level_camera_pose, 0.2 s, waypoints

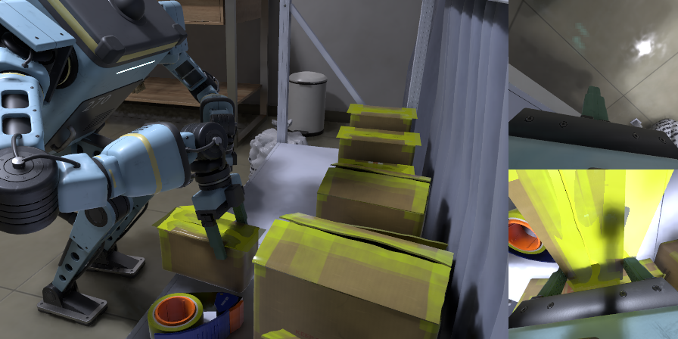R -43 465 716, 25 96 -11, 42 -1 91, 89. L -104 605 1250, -2 100 -1, -22 1 97, 0. Base. Camera 899, 0 40 92, 100 0 0
R489616429525596489542499591089 L474651563498600499478501597000 B500500500

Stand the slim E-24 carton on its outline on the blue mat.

R489608429525596489542499591088
